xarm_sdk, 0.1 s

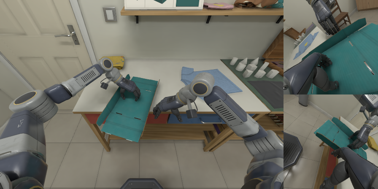R 406 -128 847, -5 -16 -99, 29 94 -17, 96, tips 15 -12 123, 21 106 124, 4 107 125, -13 107 122, -28 104 102. L 563 70 818, 1 -1 -100, 12 99 -1, 59, tips 15 -10 125, 21 -84 126, 4 -85 126, -12 -84 122, -28 -87 109. Base. Head 0 46. Camera 112 -1 1315, 70 0 -72, 0 -100 0
right.set_servo_cartesian([406.4, -127.5, 846.9, -170.2, 0.3, 162.7])
right.set_gripper_position(850)
right.move_thumb(15.1, -12.5, 122.9)
right.move_index(21.2, 106.1, 124.1)
right.move_middle(3.8, 107.3, 125.0)
right.move_ring(-12.9, 107.1, 121.6)
right.move_little(-28.1, 104.2, 102.3)
left.set_servo_cartesian([562.7, 69.8, 817.6, -179.7, 0.7, 172.9])
left.set_gripper_position(525)
left.move_thumb(15.3, -10.1, 124.7)
left.move_index(20.9, -84.1, 125.6)
left.move_middle(4.5, -84.6, 125.7)
left.move_ring(-12.3, -84.4, 121.5)
left.move_little(-27.8, -86.8, 109.0)
base.move(0.0, 0.0, 0.0)
head.move(-0.1, 45.8)

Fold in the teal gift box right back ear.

right.set_servo_cartesian([386.1, -124.8, 848.1, -168.6, 0.2, 162.7])
right.move_thumb(15.3, -11.9, 122.5)
right.move_index(21.2, 105.4, 124.8)
right.move_middle(3.9, 106.5, 125.0)
right.move_ring(-13.1, 107.6, 121.3)
right.move_little(-28.0, 104.3, 102.4)
left.set_servo_cartesian([562.0, 72.2, 806.2, -180.3, 0.3, 172.8])
left.set_gripper_position(511)
left.move_thumb(15.9, -11.7, 124.8)
left.move_index(20.8, -83.7, 126.0)
left.move_middle(4.7, -84.5, 127.0)
left.move_ring(-12.3, -84.4, 121.6)
left.move_little(-27.6, -86.5, 108.7)
base.move(-0.1, -0.1, 0.0)
head.move(0.0, 45.7)
